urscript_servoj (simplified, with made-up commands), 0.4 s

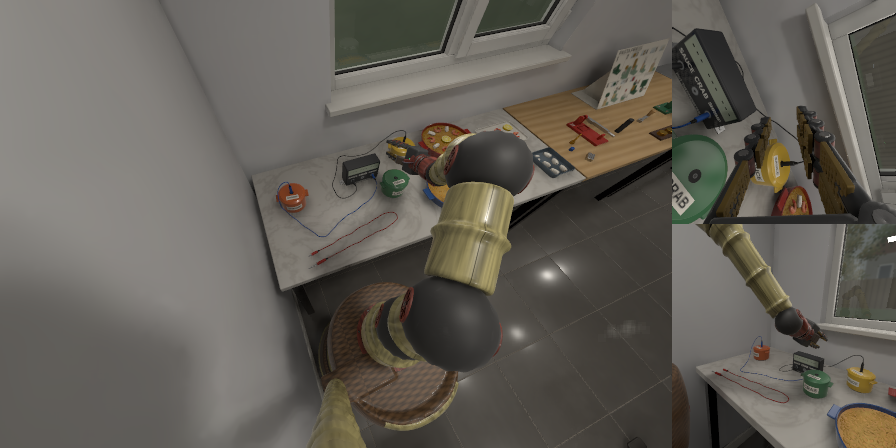R joints 45 -5 68 79 113 45 -33, 635 -343 223, 92 0 -39, 37 -33 87, 34. Torso joints 272. Camera 38 161 887, 46 -20 -86, -39 -92 0
servoj([0.7807, -0.0877, 1.1854, 1.3756, 1.9710, 0.7868, -0.5723])
rq_move(190)
set_torso([0.272])

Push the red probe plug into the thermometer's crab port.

servoj([0.6917, -0.3126, 1.2082, 1.5095, 1.7585, 0.5831, -0.8889])
rq_move(184)
